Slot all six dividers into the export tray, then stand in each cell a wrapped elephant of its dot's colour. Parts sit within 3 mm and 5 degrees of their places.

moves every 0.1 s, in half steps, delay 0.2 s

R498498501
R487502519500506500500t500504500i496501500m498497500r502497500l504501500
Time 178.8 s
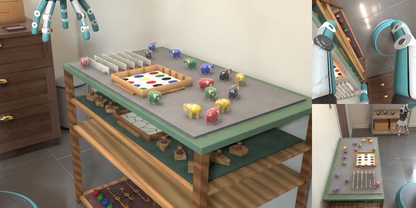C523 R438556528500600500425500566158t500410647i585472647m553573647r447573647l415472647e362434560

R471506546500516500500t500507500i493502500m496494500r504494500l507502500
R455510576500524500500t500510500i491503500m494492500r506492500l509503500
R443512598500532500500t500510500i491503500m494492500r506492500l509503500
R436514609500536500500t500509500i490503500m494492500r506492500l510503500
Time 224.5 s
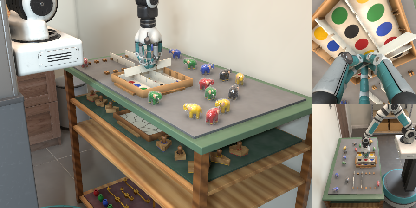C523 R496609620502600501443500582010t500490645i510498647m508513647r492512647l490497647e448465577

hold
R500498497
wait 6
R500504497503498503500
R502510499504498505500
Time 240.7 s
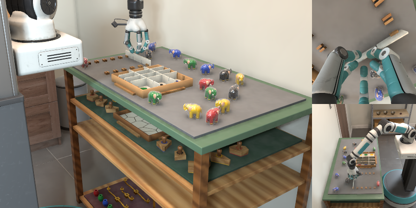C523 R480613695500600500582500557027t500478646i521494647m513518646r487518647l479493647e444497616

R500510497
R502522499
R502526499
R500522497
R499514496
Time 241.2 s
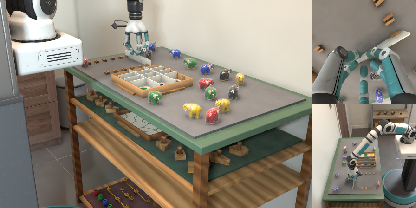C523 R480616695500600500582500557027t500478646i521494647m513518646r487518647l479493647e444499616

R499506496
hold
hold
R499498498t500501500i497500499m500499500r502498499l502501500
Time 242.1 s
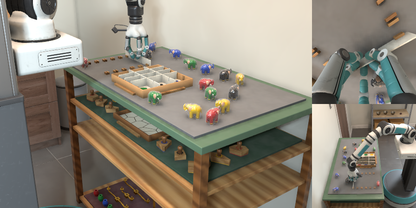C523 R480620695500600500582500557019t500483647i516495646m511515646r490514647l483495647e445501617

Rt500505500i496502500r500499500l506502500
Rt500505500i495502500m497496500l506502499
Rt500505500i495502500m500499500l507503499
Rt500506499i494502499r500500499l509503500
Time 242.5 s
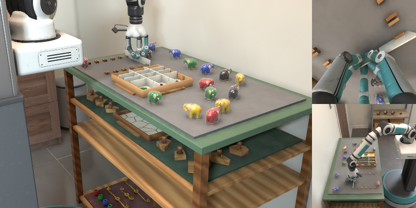C523 R480620695500600500582500557012t500488647i513495647m509512647r491512647l488495648e445501617

Rt500507499i492503500m501500499l509503500
Rt500506499i491503501m500499499
R500494497t500505496i493502495m496494497r503494497l510503493
R500474497t500505496i493501493m496493497
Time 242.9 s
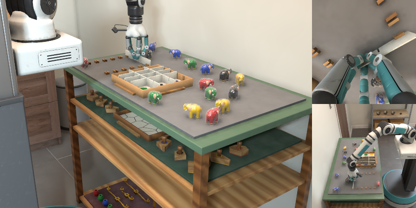C523 R480620695500600500582500557012t500491648i511497649m509513647r491514647l490497651e445501617

R500448497r503494497
R502436487502496499500i494502495
R506438473502488499500t500504497l509503495
R518460439500472500500
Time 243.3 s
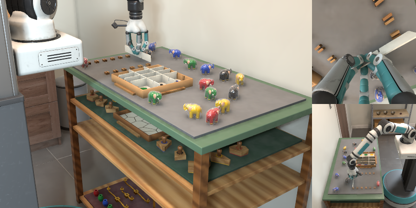C523 R480613695500600500582500558009t500491647i510497648m507512647r492512646l490497649e444498616

R529482405500456500500l508503495
R534494387500448500500
R533496386499446498500i494502496l508504495
R531498387499446498500
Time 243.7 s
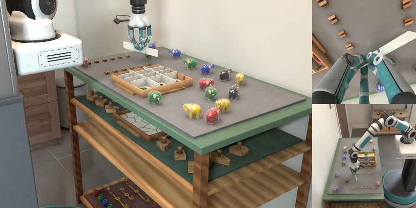C523 R485606680500600501565499576009t500491647i510497648m507512647r492512646l490497649e444485607

R533498389499446498500
R534500387499446498500t500504498i495503497l507504496
R533500386499446498500
R531498387499446498500
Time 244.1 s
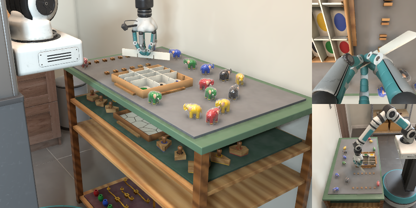C523 R492606655501600501529499596009t500491647i511497647m507512647r492512646l490497649e447475595

R533496389499446498500t500503498
R533498389499446498500
R534498387499446498500i495503497
R534498387499446498500l506505496
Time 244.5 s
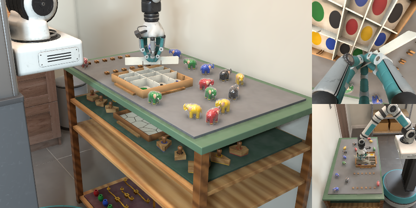C523 R500606631501600502488499599009t500491647i511497647m507512647r492512646l490497649e449468583

R531500393499448498500t500503498
R524510412500458497500i496503497
R517518437499470498500
R509512468499484498500t500503498
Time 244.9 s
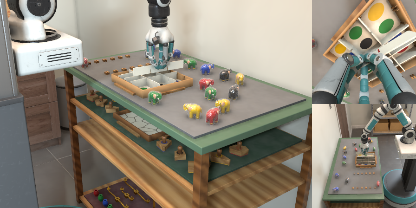C523 R507606607501600502451499587009t500491646i511497647m507512647r492512646l490497649e452464572

R502502490499496498500
hold
Rt500503498i496504497
hold
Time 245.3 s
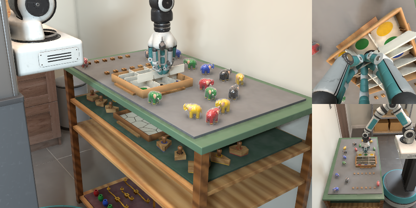C523 R508609601502600502443499582009t500490646i511497647m507512647r492512646l490497649e454465569

R500500500499500498500l505505496
R498502501497502497500
R498504501499504496500
R499506498
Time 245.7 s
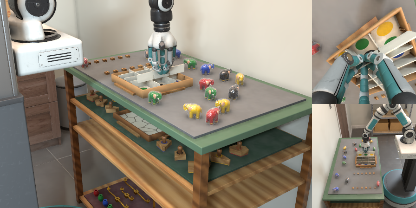C523 R508609602503600501443501582009t500490646i511497647m507512647r492512646l490497649e454465569

R499508498t500502498
R499510498
R500510497i497504497
R500508497
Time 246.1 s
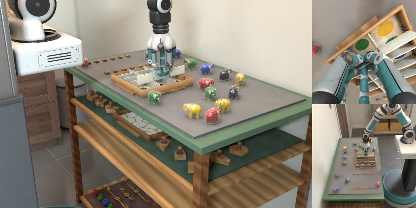C523 R508611602504600501444502583010t500490646i511497647m507512647r492512646l490497648e454465570

R499506498l505506497
hold
R496500495
R496500495
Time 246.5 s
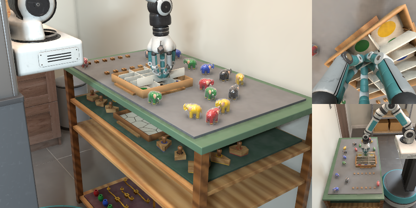C523 R508613602504600501444502583010t500490645i511497647m507512647r492512646l490497648e456466571

R497502497498500501500
R499504498
R502506499500500503500
R502508499498500504500
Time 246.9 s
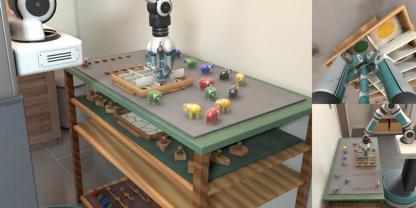C523 R508613602504600500444502583010t500490645i511497647m507512647r492512646l490497649e456467571

R502510499
R500514500
R499516498
R499514498l504506497
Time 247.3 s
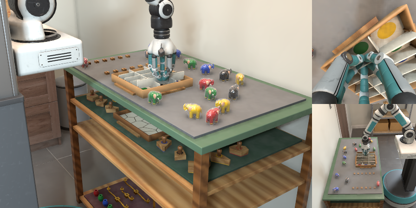C523 R508616602502600499444502583010t500490645i511497647m507512647r492512646l490498649e458468572

R500510497
R500506497
hold
R499500498
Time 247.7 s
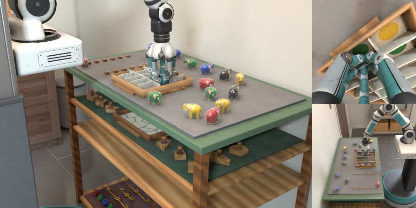C523 R508619602502600499444502583010t500490645i511497646m507512647r492512646l490498649e460470574

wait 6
Rt500501498i498503498r502496498l502505497
Rt500495500i503502500m501499499r499499500l496503499
Rt500488500i510499500m504503499r496503500l487501499
Rt500486501i513499501m505505500r495505501l484500500
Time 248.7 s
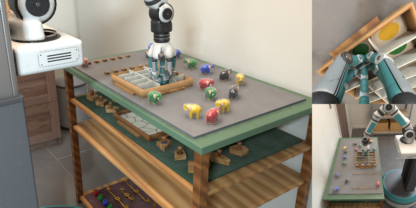C523 R508619602502600499444502583010t500490645i511497646m507512647r492512646l490498648e460470574

Rt500490501i512498501m505505500r495505500l486498500
Rt500496501i510497502l487497502
R499490498i509496502r499501500l488496502
R499466498t500501500i508496502l489496502
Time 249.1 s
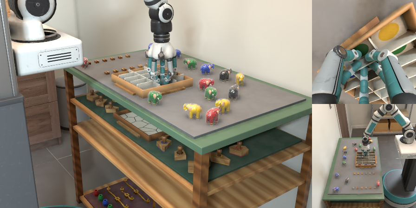C523 R508619602502600499444502583026t500476646i516496645m511516646r488516647l485497645e460470574

R500448497l492496502
R500442497t500502500i499500500m500499500l501499501
R499454498i497501500l504501500
R499476498i496502500l505502500
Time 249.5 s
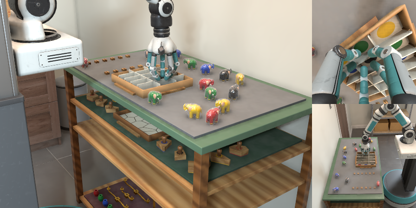C523 R508612602502600499444502583029t500476646i525492647m513518646r487518647l473493647e456467571

Ri497501500
Rl502500500
Rt500501501l502500500
Rt500498501i503499501m501502501r499502501l498498501
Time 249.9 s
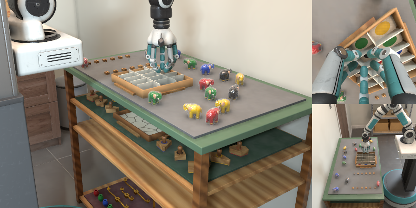C523 R508607602502600499444502583027t500478646i522493647m513517646r487518647l477494647e453464569

Rt500483505i519493506m510514505r490514505l483494506
Rt500462506i554482504m525534506r475534506l449483504
Rt500442501i572476492m532544502r468544502l421474487
Rt500453496i566479481m530542495r470542495
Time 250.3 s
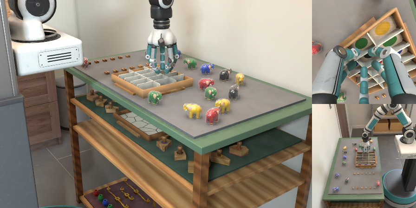C523 R508607602502600499444502583046t500468650i532490651m518525649r482525650l469490651e453464569

Rt500468493i541487481r481526493
Rl486495491
Ri508497493m504505498l488496491
Rl491497492
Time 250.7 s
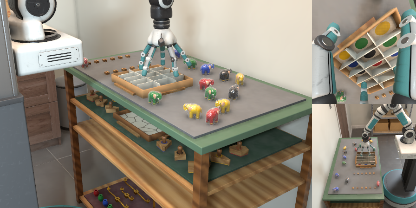C523 R508607602502600499444502583157t500412647i605466636m550570648r450570648l398467638e453464569

R500498497t500504501i506498494m500499500r500499500l493498494
R512498492500498500500t500511500m497496500r502496500
R526498488500496500500t500513500m495493500r504494500
R536500484500494500500t500510500m494492500r506493500
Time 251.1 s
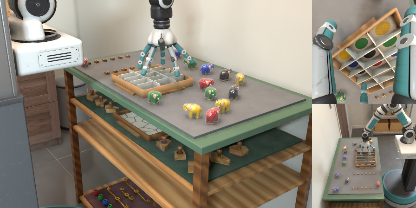C523 R508607602502600499444502583158t500410647i606465635m553572647r448572647l389464630e453464569

R538500483500492500500t500507500m494492500r506492500
R536500484500492500500t500506500m494492500r506492500
R535498482500492500500t500505500m493491500r506491500
R535498482500492500500t500505500m493491500r506491500
